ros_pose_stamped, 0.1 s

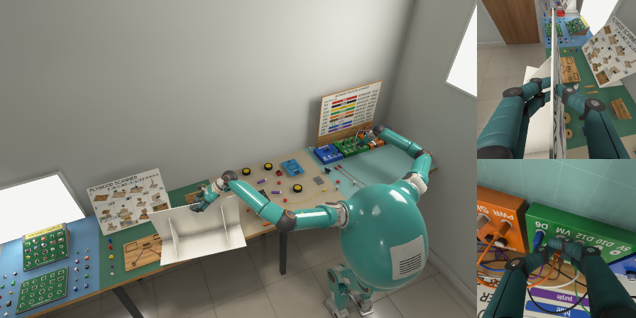R 660 -400 887, 53 -2 -85, -27 95 -18, 0, tips 0 -8 144, 12 -4 141, -12 11 146. L 287 850 1216, 15 77 -62, 98 -18 2, 0, tips 0 5 145, 12 -11 145, -12 -6 145. Base. Camera -691 878 2305, 73 -20 -66, -33 -94 -8
right_pose: {position: {x: 0.6603, y: -0.3995, z: 0.8874}, orientation: {x: -0.157, y: 0.949, z: -0.053, w: 0.269}}
right_gripper: {position: 0.0000}
right_thumb: {thumb_x: 0.0000, thumb_y: -0.0079, thumb_z: 0.1445}
right_index: {index_x: 0.0115, index_y: -0.0042, index_z: 0.1410}
right_middle: {middle_x: -0.0115, middle_y: 0.0109, middle_z: 0.1460}
left_pose: {position: {x: 0.2871, y: 0.8500, z: 1.2162}, orientation: {x: -0.689, y: -0.577, z: -0.342, w: 0.274}}
left_gripper: {position: 0.0000}
left_thumb: {thumb_x: 0.0000, thumb_y: 0.0052, thumb_z: 0.1445}
left_index: {index_x: 0.0115, index_y: -0.0105, index_z: 0.1454}
left_middle: {middle_x: -0.0115, middle_y: -0.0065, middle_z: 0.1452}
base: {forward: 0.0000, left: 0.0000, turn_left: 0.000}

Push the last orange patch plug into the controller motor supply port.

right_pose: {position: {x: 0.6608, y: -0.4004, z: 0.8813}, orientation: {x: -0.156, y: 0.949, z: -0.053, w: 0.268}}
right_thumb: {thumb_x: 0.0000, thumb_y: 0.0160, thumb_z: 0.1308}
right_index: {index_x: 0.0115, index_y: -0.0161, index_z: 0.1333}
right_middle: {middle_x: -0.0115, middle_y: -0.0226, middle_z: 0.1243}
left_pose: {position: {x: 0.2873, y: 0.8493, z: 1.2171}, orientation: {x: -0.689, y: -0.577, z: -0.342, w: 0.275}}
left_thumb: {thumb_x: 0.0000, thumb_y: -0.0207, thumb_z: 0.1276}
left_index: {index_x: 0.0115, index_y: 0.0105, index_z: 0.1345}
left_middle: {middle_x: -0.0115, middle_y: 0.0206, middle_z: 0.1281}
base: {forward: 0.0001, left: 0.0000, turn_left: 0.000}
